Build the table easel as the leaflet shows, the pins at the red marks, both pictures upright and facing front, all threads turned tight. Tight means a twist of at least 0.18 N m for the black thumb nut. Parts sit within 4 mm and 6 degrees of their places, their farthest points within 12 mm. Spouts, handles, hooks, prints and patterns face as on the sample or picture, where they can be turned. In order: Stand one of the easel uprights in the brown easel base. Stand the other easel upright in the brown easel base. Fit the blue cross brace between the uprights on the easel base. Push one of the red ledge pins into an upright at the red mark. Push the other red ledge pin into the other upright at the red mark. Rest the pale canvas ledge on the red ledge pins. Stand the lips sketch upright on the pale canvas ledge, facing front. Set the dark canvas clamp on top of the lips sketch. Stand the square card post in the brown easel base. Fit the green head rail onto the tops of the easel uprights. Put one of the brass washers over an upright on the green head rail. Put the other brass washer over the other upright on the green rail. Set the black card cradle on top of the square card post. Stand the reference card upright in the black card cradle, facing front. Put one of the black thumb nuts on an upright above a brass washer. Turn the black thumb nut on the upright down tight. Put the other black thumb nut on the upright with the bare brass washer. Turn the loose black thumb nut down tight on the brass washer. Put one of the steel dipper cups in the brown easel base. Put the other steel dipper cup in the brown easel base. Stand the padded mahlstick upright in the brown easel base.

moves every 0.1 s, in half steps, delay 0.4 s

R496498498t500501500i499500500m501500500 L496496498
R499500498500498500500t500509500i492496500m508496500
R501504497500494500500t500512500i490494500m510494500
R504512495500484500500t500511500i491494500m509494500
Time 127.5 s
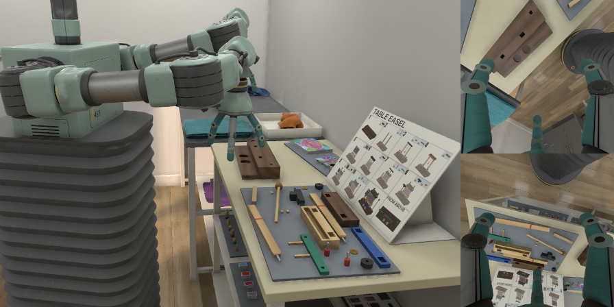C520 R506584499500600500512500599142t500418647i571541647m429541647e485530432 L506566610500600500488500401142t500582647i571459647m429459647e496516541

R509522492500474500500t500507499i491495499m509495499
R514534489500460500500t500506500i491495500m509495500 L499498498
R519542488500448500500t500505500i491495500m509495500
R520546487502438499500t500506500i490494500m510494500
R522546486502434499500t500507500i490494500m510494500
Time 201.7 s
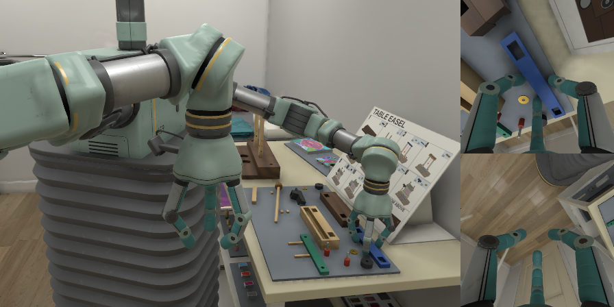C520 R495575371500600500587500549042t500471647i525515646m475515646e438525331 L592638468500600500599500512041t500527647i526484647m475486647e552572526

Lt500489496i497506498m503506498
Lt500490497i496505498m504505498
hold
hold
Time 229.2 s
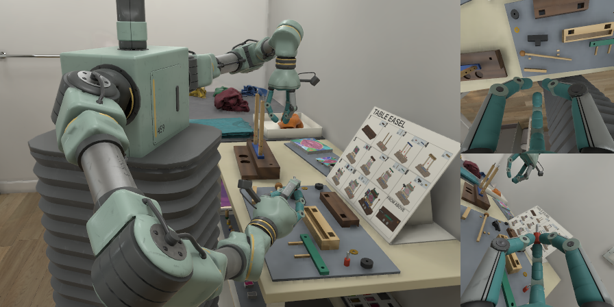C520 R539594449550484585583480448008t500487646i511506646m491505646e477571345 L542574539500600500549500413020t500518646i516491647m484491647e517536601

B481538524
B475548531
B470555536
B469558538
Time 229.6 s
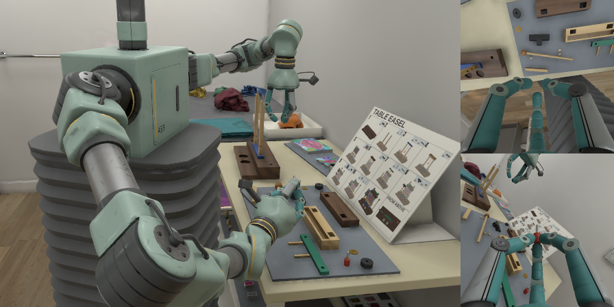C520 R539594451548483586584480449008t500487646i511506646m491505646e478571347 L541574542499600501550501413020t500518646i516491647m484491647e516536603

B470558537
B472554535
B475547531
B481537525
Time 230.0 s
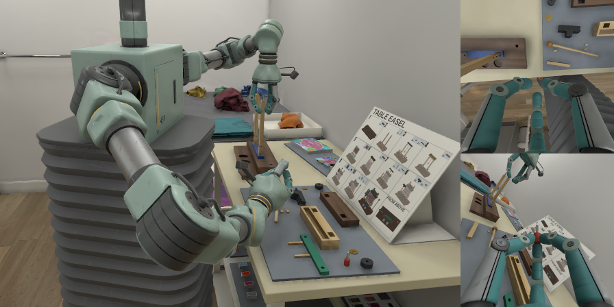C520 R535593483541484590588479457008t500487646i511506646m491505646e483571369 L530575573500600500557500418020t500518646i516491647m484491647e500536628

B487524516
B494512508
B499509505
B501517510
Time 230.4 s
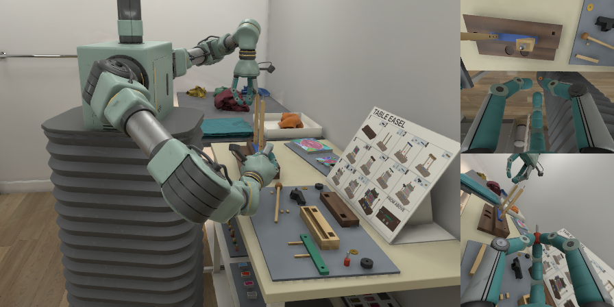C520 R529593514532484593591479465008t500487646i511506646m491505646e488571397 L515575604500600500565500424020t500518646i516491647m484491647e481536657

B500530518
B499543525
B498553530
B498560534
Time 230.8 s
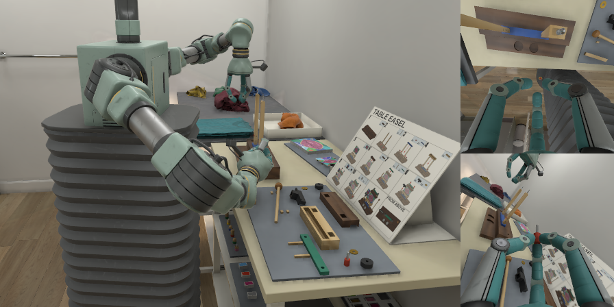C520 R528593521530484594592480467008t500487646i511506646m491505646e489571406 L511574610500600501567501425020t500518646i516491647m484491647e475536665

Rt501514493m516490489 B498563537
R499498491 B498562537
B498558534
B498551530
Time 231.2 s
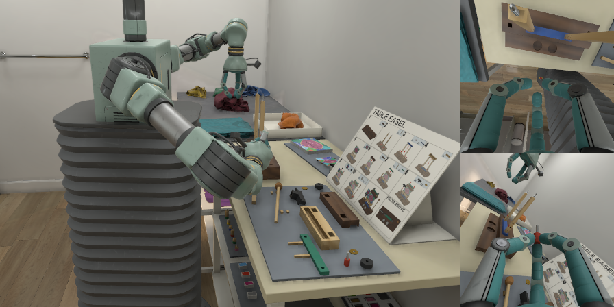C520 R528594547523484596594479474008t500487646i511506646m491505646e497571426 L506575635499600500572500430020t500518646i516491647m484491647e465536684

B499542525
B499531519
B500518510
hold
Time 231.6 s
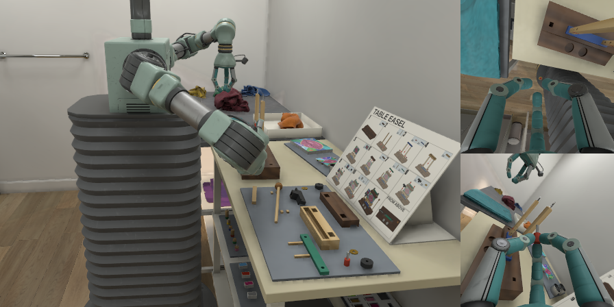C520 R526594581514484598596480483008t500487646i511506646m490505646e507571457 L495575666500600500578500438020t500518646i516491647m484491647e450536711

hold
hold
hold
hold
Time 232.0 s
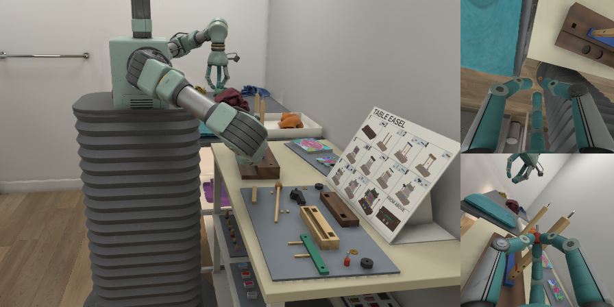C520 R523593597509484598597479488008t500487646i511506646m490505646e511571475 L489575681500600499581500441020t500518646i516491647m484491647e441536725

hold
hold
hold
hold
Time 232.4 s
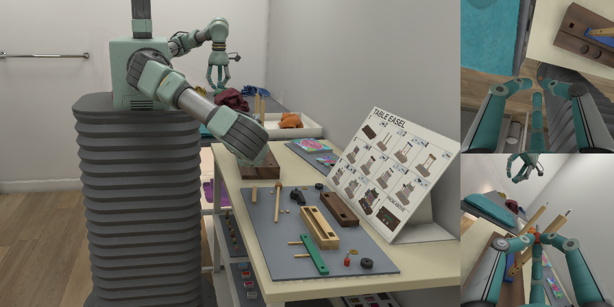C520 R524593595509484598597480487008t500487646i511506646m490505646e511571475 L489574679500600500581501441020t500518646i516491647m484491647e441536725

R502512489489506493500 L508510495
R506526484476510489500 L518524498500498500500
R510540479467514485500 L526536500497496499500
R512544478464514485500 L529540501
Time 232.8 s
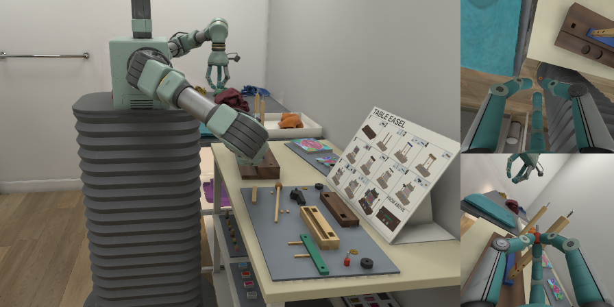C520 R524593596509484598597480487008t500487646i511506646m490505646e511571476 L489575680500600500581500441020t500518646i516491647m484491647e440536725

R514548477464514485500 L531540500497496499500
R511548476464514485500 L531540500499496498500
R510548479467512485500e486504485 L531542500499496498500
R515554490464512485500e526472514 L542558499497494499500
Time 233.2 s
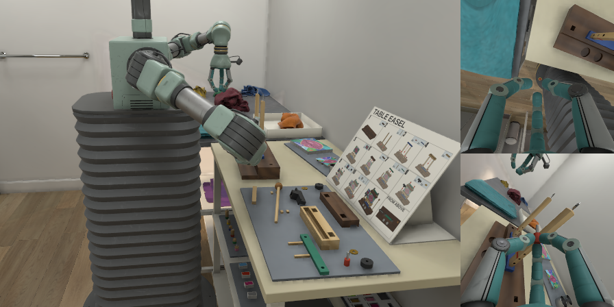C520 R525598594514495599595473485008t500487646i511506646m490505646e509571473 L492579680499600499582500442020t500518646i516491647m484491647e442537725

R527564502460514485500e564442545 L557578500496492500500
R534566512458514486500e575442566 L574600501494488499500
R533558515466512491500e563456562 L585614503494486499500
R522538512478508495500 L589620503492486498500
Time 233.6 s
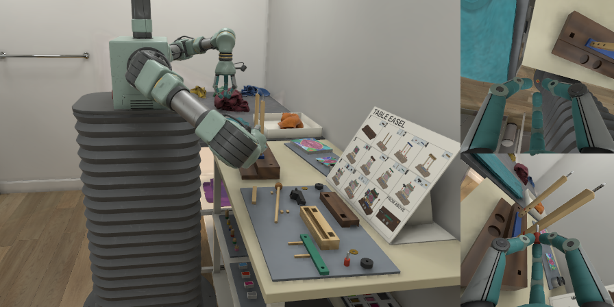C520 R528607590522513597591462484008t500487646i511506646m490505646e504573469 L498586680500600498583499444020t500518646i516491647m484491647e444540725

Rt501514492i483487489m516490490 L590622500492486498500
L587616499493486497500
R499498498 L582610498496488498500
L565596494496492498500
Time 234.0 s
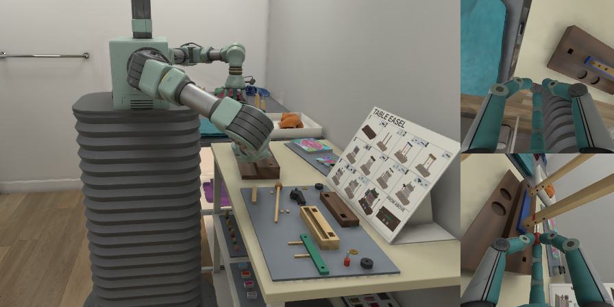C520 R533618592530531590588453487008t500487646i511506646m490505646e514565476 L510602680499600495586498449020t500518646i516491647m484491647e451547723

L540584489
L519564481499498498500
L505540478
L502518477
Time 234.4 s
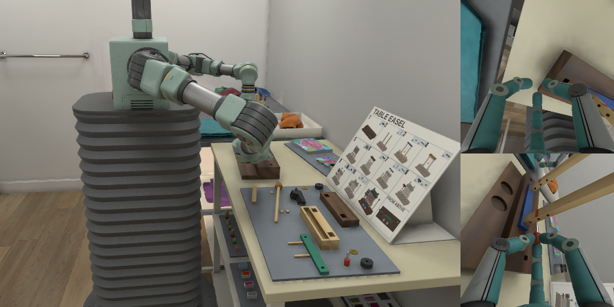C520 R534619592531533589587453487008t500487646i511505646m490505646e516564479 L524621680500600491590496456020t500518646i516491647m484491647e460557718

R497496499 L500506481
L499500484
hold
hold
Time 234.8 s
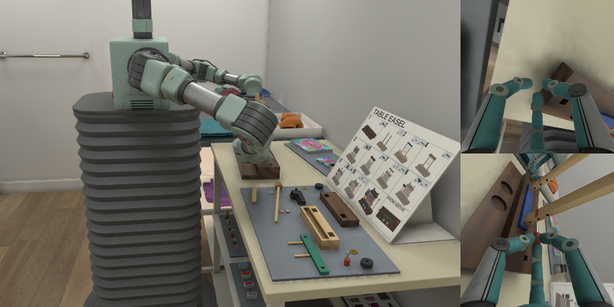C520 R534619592531533589587453487008t500487646i511505646m490505646e516564479 L528632677500600490590495457020t500518646i516491647m484491647e465564714

hold
hold
hold
hold
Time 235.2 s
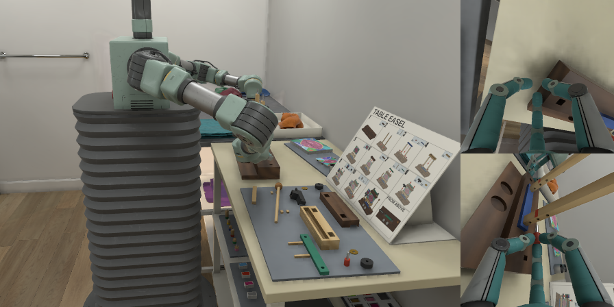C520 R534619592531533589587453487008t500487646i511505646m490505646e517564479 L528633675501600490590495457020t500518646i516491647m484491647e466565714

R498496501
hold
L498496501
R497498499t501515492i483488488
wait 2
R496498505504504500500
R495498508507506500500
R493500511510508501500t501515492m515490490
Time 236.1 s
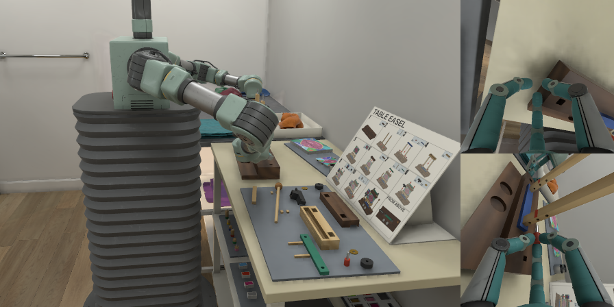C520 R534619593531533589587453487008t500487646i511505646m490505646e517564480 L528632675501600490590495457020t500518646i516491647m484491647e466565714

R495500510509508499500t501515492
R495500510t501515492
R496498509t501515492
R498498508t501515492
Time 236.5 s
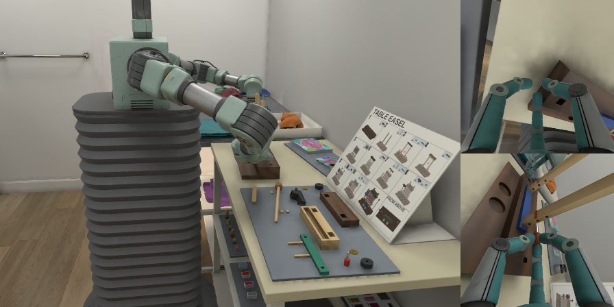C520 R534619594533531589587453484008t500487646i511506646m490505646e516565480 L528632675501600490590495457020t500518646i516491647m484491647e466565714

R497498507t501515492
R496496505t501515492
Rt501515492i482488488
R494494502t501515492
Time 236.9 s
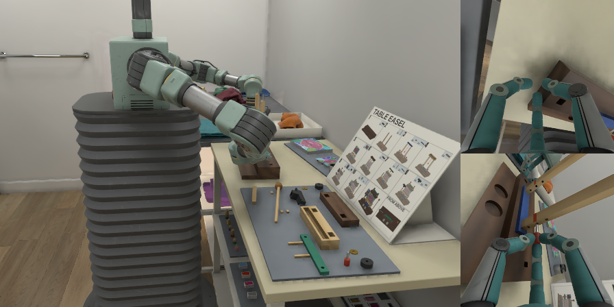C520 R534619595536528589586453480008t500487646i511505646m490505646e516569481 L528632675501600490590495457020t500518646i516491647m484491647e466565714

R494494502t501515492
R495494503t501515492m515491490
R496496505t501515492
R498498508t501515492
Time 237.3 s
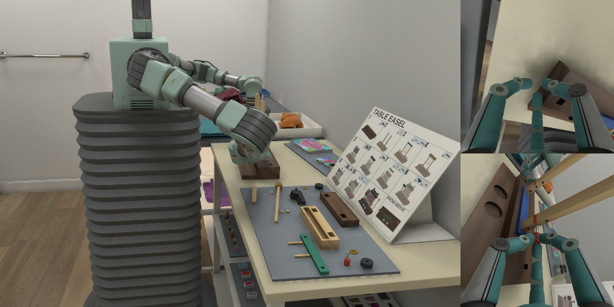C520 R533619596536528589586453480008t500487646i511506646m490505646e517569482 L528632675501600490590495457020t500518646i516491647m484491647e466565714

R498498508t501516491i482487487m517490489 L499498498
R500498507t501518490i479486485m519488487
R499498506t501520488i477485482m522487484
Rt501520488i476484481m523486483
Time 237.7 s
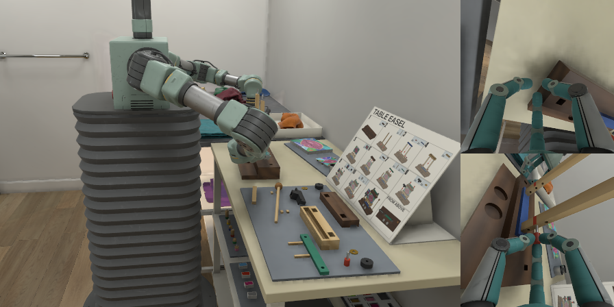C520 R533619597536528589586453480008t500487646i510506646m490505646e517569483 L528632675501600490590495457020t500518646i516491647m484491647e466565714

Rt501520488
Rt501520488
Rt501520488
Rt501520488
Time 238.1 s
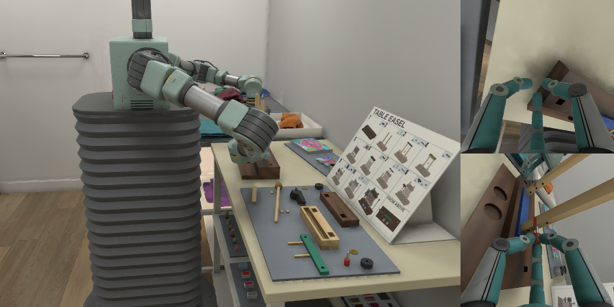C520 R533619597536528589586453480007t500488645i510506646m490505646e517569483 L528632675501600490590495457020t500518646i516491647m484491647e466565714

Rt501520488
Rt501520488
Rt501520488
R497496507t501520488
R496496509t501520488
R496496517t501520488
R495498522t501520488
R496498527t501520488
R496496527t501520488
R495496522t501520488 Lm498501500
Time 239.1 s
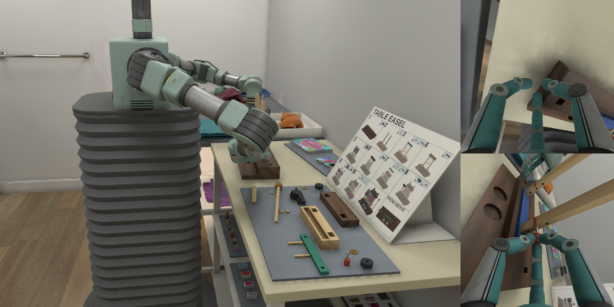C520 R533619598536528589586453480007t500488645i510506646m490505646e518569484 L528632675501600490590495457020t500518646i516491647m484491647e466565714

Rt501520488
Rt501520488 Lm497502500
Rt501520488 Lt500500501m496502500
Rt501520488 Lt500501501
